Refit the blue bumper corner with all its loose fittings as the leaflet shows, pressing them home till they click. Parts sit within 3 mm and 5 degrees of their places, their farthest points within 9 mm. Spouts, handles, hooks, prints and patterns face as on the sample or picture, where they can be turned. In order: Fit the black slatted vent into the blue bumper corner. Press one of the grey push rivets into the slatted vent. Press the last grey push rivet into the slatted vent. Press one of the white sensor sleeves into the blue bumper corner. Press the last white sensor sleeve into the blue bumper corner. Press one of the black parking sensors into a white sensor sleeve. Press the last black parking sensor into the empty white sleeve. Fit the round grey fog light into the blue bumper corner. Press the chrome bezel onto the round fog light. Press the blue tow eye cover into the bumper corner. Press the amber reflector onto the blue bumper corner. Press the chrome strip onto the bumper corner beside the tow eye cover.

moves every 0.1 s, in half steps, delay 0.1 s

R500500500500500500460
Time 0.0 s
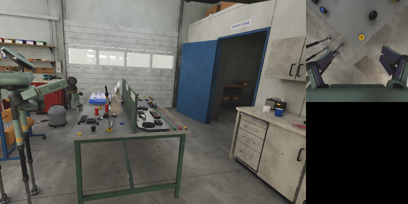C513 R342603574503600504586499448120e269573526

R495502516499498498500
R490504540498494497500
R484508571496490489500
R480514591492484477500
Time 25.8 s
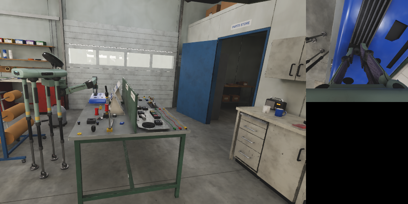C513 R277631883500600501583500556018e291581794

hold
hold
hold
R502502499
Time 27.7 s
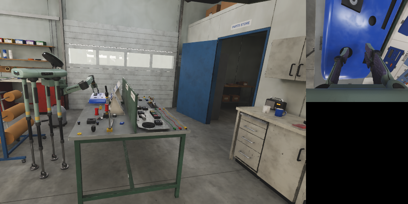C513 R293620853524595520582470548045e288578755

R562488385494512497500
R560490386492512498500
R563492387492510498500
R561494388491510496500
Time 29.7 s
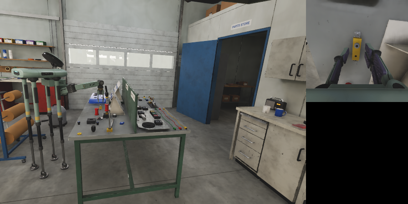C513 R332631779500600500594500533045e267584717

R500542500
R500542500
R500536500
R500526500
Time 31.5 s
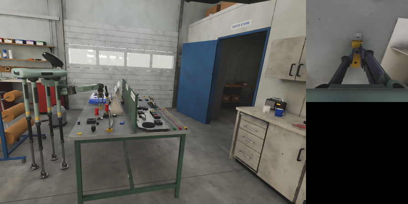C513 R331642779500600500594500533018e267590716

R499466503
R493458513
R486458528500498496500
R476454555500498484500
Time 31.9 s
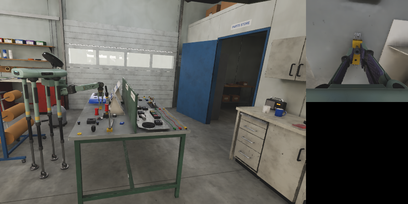C513 R331637780500600500594500533018e267587717

R469450577502496471500
R460446593506496462500
R458446601512494459500
R455450608512494473500
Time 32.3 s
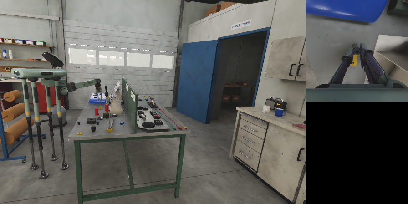C513 R325626795519598502592482536018e266580718

R455454608510494490500
R451458614509492500500e555500561
R452462611508492502500e559506568
R452468611509492504500
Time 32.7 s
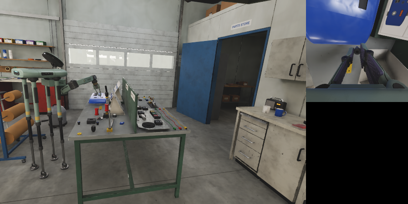C513 R315616818531595510587468538018e271575727

R450470612507492505500
R451476614508492502500e547500588
R451480617508492502500e547510597
R451486614507492505500e536500597
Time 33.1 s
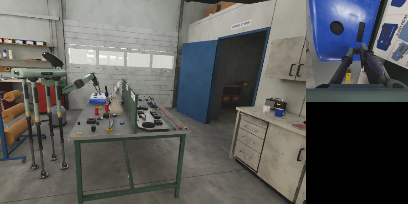C513 R304609842527595517585468541018e281573744

R449488613507492505500e524488597
R448490616508492502500e523498602
R449496618508492502500e525518610
R451500617508492502500e516518610
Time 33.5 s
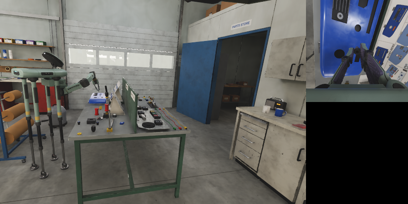C513 R294607867524595522584469544018e288572766

R448502616506492503500
R445504615505492504500
R446508613499492507500
R448516612484494516500
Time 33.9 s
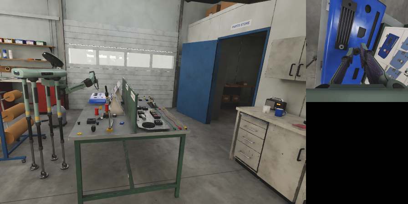C513 R283607891519594527582469548018e289574790

R448524607469494522500
R448538600463494523500
R454550583467496519500
R472552552482498508500
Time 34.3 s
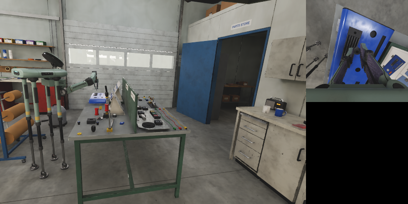C513 R271612914504600509583492556018e279575822

R487548526494498501500
R498530508
R501512502
hold
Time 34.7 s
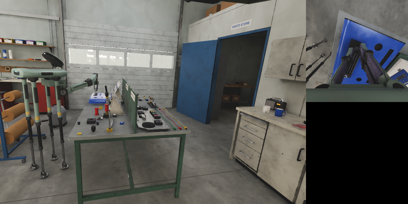C513 R267622922500600500582500557018e273580834

hold
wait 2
R500502500
hold
R500506500
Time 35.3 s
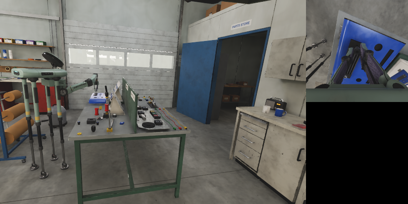C513 R267622922500600500582500557018e273580834

R500510500
R500512500
R500512500
R500512500
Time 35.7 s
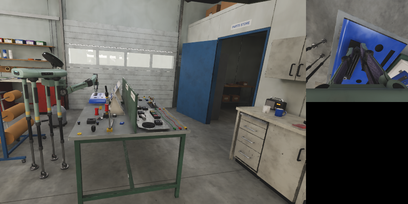C513 R267623922500600500582500557018e274581833

R500512500
R500512500
R500512500
R500510500
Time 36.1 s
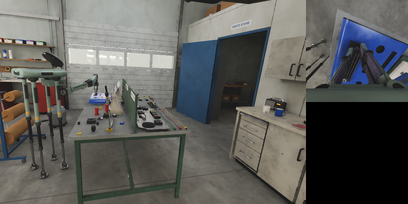C513 R267626922500600500582500557018e274582833

R500510500
R500512500e503500496
R500512500e503500496
R500512500e503502496
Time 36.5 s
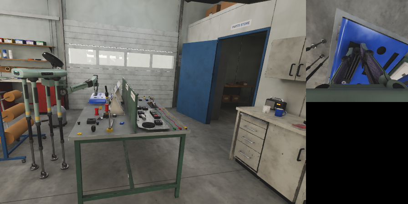C513 R267628922500600500582500557018e275583833

R500512500
R500508500
hold
hold
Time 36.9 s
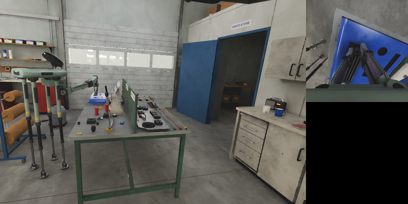C513 R267630922500600500582500557018e275583833

R500512500
R500518500
R500524500
R500530500
R500534500
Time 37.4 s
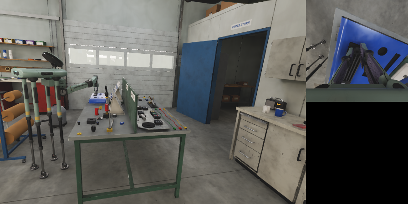C513 R267630922501600501582499557018e275583832

R501536502
hold
hold
R501526502
R500516500
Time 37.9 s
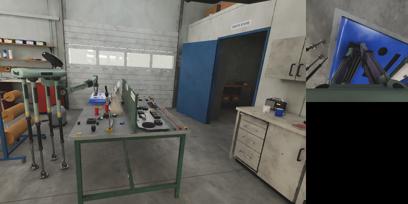C513 R267630922501600501582499557018e275584833

R500508500
R500502500
R500500500
R500500500500500500500
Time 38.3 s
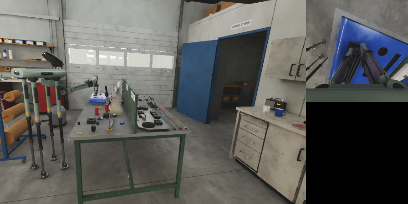C513 R267630922500600500582500557018e275583832

hold
hold
R500500500500500500513
hold
